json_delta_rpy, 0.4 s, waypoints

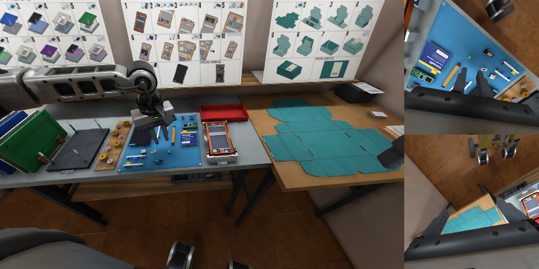R 295 -260 246, 0 0 -100, 0 100 0, 110. L 399 239 59, 1 0 -100, -69 73 -1, 23. Base. Head 15 45. Camera 118 21 406, 68 18 -71, 26 -97 0

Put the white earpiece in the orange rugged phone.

{"right": {"position": {"x": 0.8, "y": -0.3, "z": -0.1}, "rotation": {"roll": -0.1, "pitch": 0.0, "yaw": 0.0}}, "left": {"position": {"x": -25.7, "y": 26.3, "z": -28.0}, "rotation": {"roll": -0.2, "pitch": 0.2, "yaw": 3.8}}}
